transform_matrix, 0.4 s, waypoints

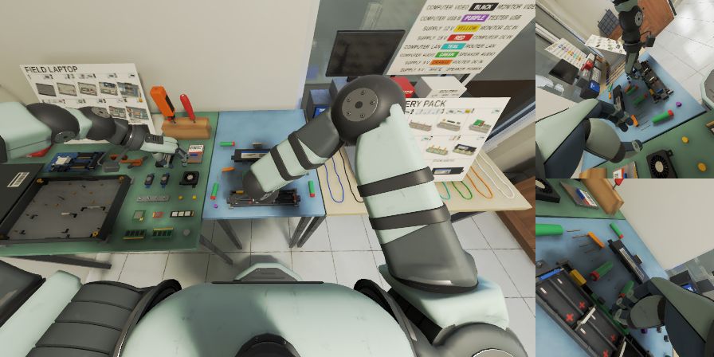R 430 24 42, 0 0 -100, 100 3 0, 0, tips 13 35 105, 20 42 106, 5 44 105, -8 34 55. L 447 278 167, 0 -1 -100, -34 94 -1, 24, tips 13 -21 104, 20 -57 105, 5 -58 105, -9 -34 55. Base. Head 0 58. Camera 123 2 608, 53 0 -85, 0 -100 0
right matrix: -0.033 0.999 0.003 0.430 0.999 0.033 0.002 0.024 0.002 0.003 -1.000 0.042; gripper: 0.000; thumb: 0.013 0.035 0.105; index: 0.020 0.042 0.106; middle: 0.005 0.044 0.105; ring: -0.008 0.034 0.055
left matrix: -0.941 -0.338 0.002 0.447 -0.338 0.941 -0.006 0.278 0.000 -0.006 -1.000 0.167; gripper: 0.024; thumb: 0.013 -0.021 0.104; index: 0.020 -0.057 0.105; middle: 0.005 -0.058 0.105; ring: -0.009 -0.034 0.055
base: 0.000 0.000 0.000
head: -0.001 1.014

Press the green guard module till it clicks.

right matrix: -0.033 0.999 0.003 0.430 0.999 0.033 0.002 0.024 0.002 0.003 -1.000 0.038; thumb: 0.013 0.041 0.103; index: 0.019 0.039 0.105; middle: 0.005 0.041 0.104; ring: -0.008 0.034 0.051
left index: 0.021 -0.057 0.106; middle: 0.005 -0.057 0.105
